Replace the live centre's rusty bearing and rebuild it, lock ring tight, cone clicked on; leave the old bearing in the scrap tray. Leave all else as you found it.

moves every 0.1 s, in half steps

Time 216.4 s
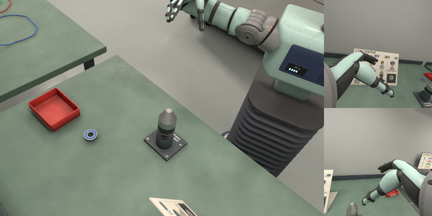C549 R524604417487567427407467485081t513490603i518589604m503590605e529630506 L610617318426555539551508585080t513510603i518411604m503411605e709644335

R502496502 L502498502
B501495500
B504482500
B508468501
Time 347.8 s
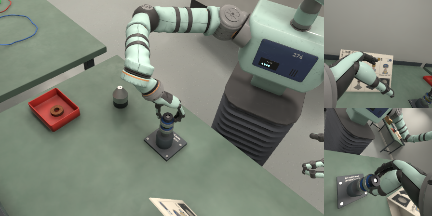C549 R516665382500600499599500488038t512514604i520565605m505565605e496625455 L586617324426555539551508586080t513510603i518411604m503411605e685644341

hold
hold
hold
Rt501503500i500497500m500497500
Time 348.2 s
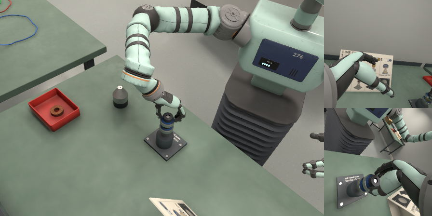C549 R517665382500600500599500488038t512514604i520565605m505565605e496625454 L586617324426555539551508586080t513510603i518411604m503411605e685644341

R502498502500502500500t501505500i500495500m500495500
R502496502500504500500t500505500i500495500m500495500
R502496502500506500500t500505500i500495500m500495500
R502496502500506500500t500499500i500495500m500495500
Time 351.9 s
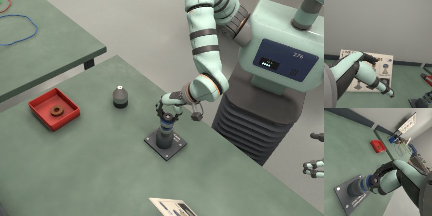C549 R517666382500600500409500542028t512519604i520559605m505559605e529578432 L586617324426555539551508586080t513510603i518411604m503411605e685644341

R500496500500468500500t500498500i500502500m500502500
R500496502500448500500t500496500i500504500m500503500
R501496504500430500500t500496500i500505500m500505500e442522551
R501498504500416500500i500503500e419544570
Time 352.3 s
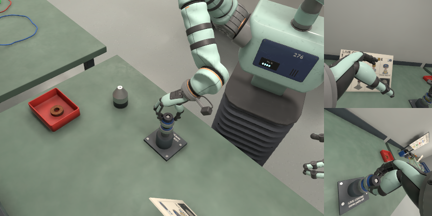C549 R517666382500600500400500506035t512515604i520563605m505563605e521579440 L586617323426554539551508586080t513510603i518411604m503411605e685644341

R498498502500408500500e412562583
R496498503500404500500
R496498503498404500500
R500498502498404498500
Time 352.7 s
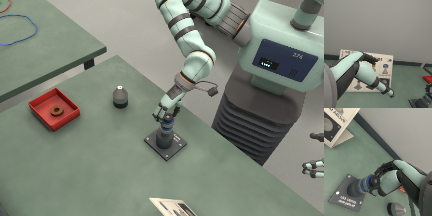C549 R516666382500600501421500438038t512514604i520564605m505565605e505592459 L586617324426555539551508586080t513510603i518411604m503411605e685644341

R503498504500404498500
R500496502500402500500
R500496502500402498500
R500498502500406498500
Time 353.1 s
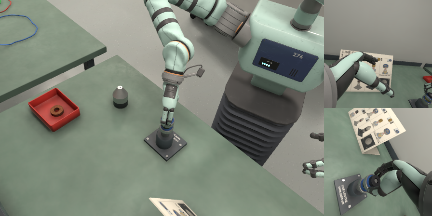C549 R517666382499600502475501403038t512514604i520564605m505565605e501600473 L586617324426555539551508586080t513510603i518411604m503411605e685644341

R498498500498408498500
R500498500498406498500
R502496500500404498500
R502496500500404498500
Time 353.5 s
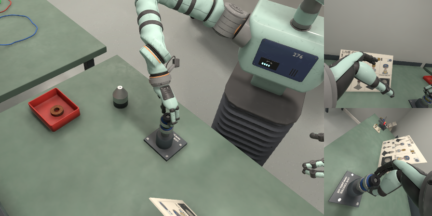C549 R516666382498600500552501415038t512514604i520564605m505565605e498605472 L586617324426555539551508586080t513510603i518411604m503411605e685644341

R504498499501404496500
R504498501502410498500e493536430
R506496501500418498500e490564435 Le498502500
R504496501500434498500e490584447
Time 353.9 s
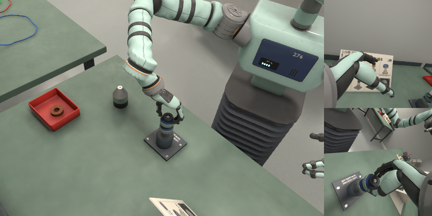C549 R517665382499600499594500467038t512514604i520564605m505565605e497614460 L586617324426555539551508586080t513510603i518411604m503411605e685644341

R502500502502454498500e495578452
R500500502502474500500e500550467
hold
hold
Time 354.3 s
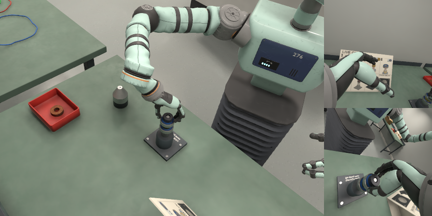C549 R516666382500600500599500489038t512514604i520564605m505565605e496625454 L586617324426555539551508586080t513510603i518411604m503411605e685644341

R505498503
Rt500503500i500497500m500497500
R502498502500502500500t500505500i500495500m500495500
R502498502500504500500t500505500i500495500m500495500
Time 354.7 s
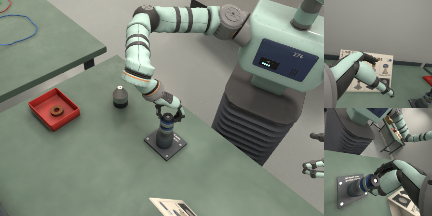C549 R517666382500600500599500488035t512515604i520563605m505563605e496625454 L586617324426555539551508586080t513510603i518411604m503411605e685644341

R502496502500504500500t500504500i500495500m500495500
R502496502500504500500t500499500i500495500m500495500
R502496502500506500500t501506499i500497499m500497499
R500498502500508500500t501514497i499494498m500495498
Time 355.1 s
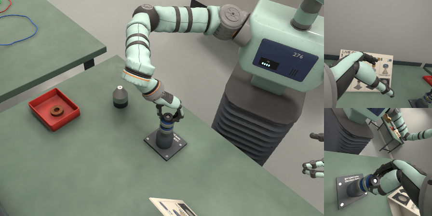C549 R517666382500600500599500484027t512518604i520558606m505557605e496625455 L586617324426555539551508586080t513510603i518411604m503411605e685644341

R500498502500516500500t502521494i499492497m500493496
R502496502500528500500t502519495i499491498m500493497
R502496502500548500500t503517496
R502496502500568500500t503513497i499493499m500495499
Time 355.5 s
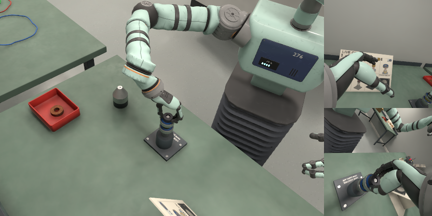C549 R516666382500600501593500462024t512520604i521557605m506557604e495624461 L586617324426555539551508585080t513510603i518411604m503411605e685644341

R502496502498584500500t503514496i498492498m499494498
R502496502498592500500t503517496i498491498m499493498
R502496502500594500500t503519495i498490497m499492497
R502496502500596500500t503520494
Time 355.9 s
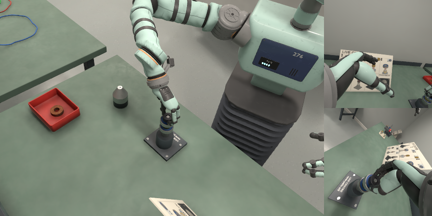C549 R516666382500600501549501413024t512520604i520557605m505557605e495619473 L586617324426555539551508586080t513510603i518411604m503411605e685644341

R502496502498596500500i499489497
R502496502498596500500t504520494
R502498502498596500500
R502496500498596500500
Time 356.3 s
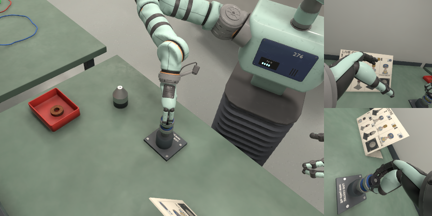C549 R516666382500600501487501401024t511520604i520557605m505557605e496615475 L586617324426555539551508586080t513510603i518411604m503411605e685644341

R502496500500598500500
R502498500500598502500e506484422
R502496500501598504500
R502496500501596504500
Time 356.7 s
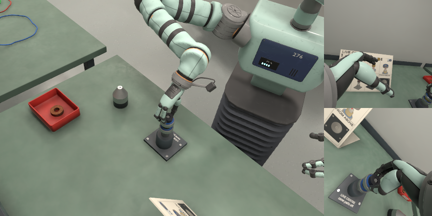C549 R516666382501600500418501443024t511520604i521557605m505557605e497612460 L586617324426555539551508586080t513510603i518411604m503411605e685644341

R502496500500594502500
R502498500502592502500e541444415
R506500499504576501500e569398422
R504498499502558502500e592376434
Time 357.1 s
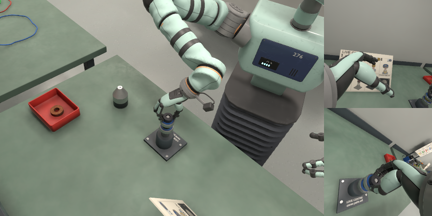C549 R517666382501600500400501505024t510521604i521558605m504558605e507598443 L586617324426555539551508586080t513510603i518411604m503411605e685644341

R500496502502552502500t506518495e601390443
R500496502500548502500e596422446
R500496500500544502500e583450452
R498496500500532502500e558472463
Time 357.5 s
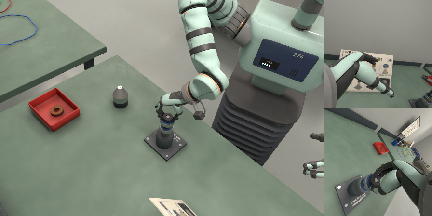C549 R517666382501600500407501537024t512521604i521558605m505557605e526579433 L586617324426555539551508586080t513510603i518411604m503411605e685644341

hold
hold
hold
hold
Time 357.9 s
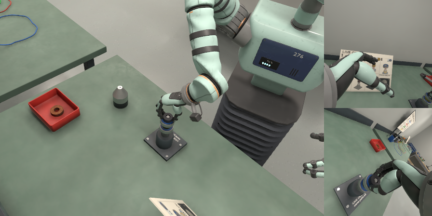C549 R516666382500600500411500546024t512521604i521558605m504557605e529578431 L586617324426555539551508586080t513510603i518411604m503411605e685644341

R500496500t503510498i499494499m500496499
R500496500500498500500t500501500i500501500m500500501
R500496500500494500500t500499500m500501500
R500496500500490502500t500499500i500501500m500501500
R500496502500482502500t500498500i500502500m500502499
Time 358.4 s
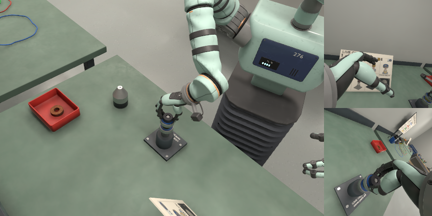C549 R516666382500600500409500542028t511519604i521560606m504559605e529578432 L586617324426555539551508586080t513510603i518411604m503411605e685644341

R500496502500470500500t501498500i500503500m500503500
R500496502500450500500t501495500i500505500m500506500
R501498504500430500500t501496500e442522551
R501498504500416498500m501502500e417546570
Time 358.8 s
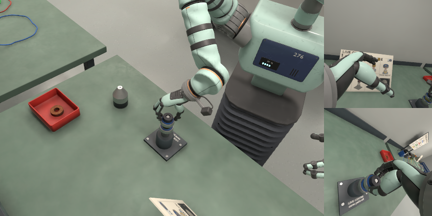C549 R517666382500600500401500513035t512516604i521563606m504563605e522579439 L586617323426554539551508586080t513510603i518411604m503411605e685644341

R498498502500408498500e410566584
R496498503498404500500i499500500
R498498502498404500500
R500498502500404500500
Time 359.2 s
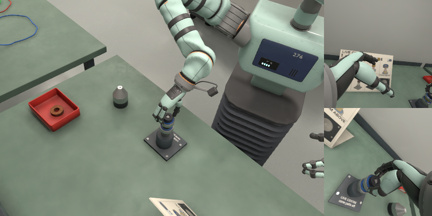C549 R516666382500600500421500438038t512514604i520565606m505564605e505592459 L586617324426555539551508586080t513510603i518411604m503411605e685644341

R501498504500404498500
R501498504500402498500
R500498502498402498500
R500496500498406498500
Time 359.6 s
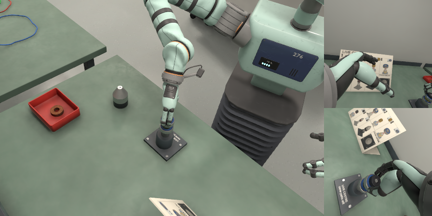C549 R517666382499600501484501401038t512514604i520565606m505564605e500600473 L586617324426555539551508586080t513510603i518411604m503411605e685644341

R500496500500408498500
R500498500500406498500
R502498500500404498500
R502496500500404498500
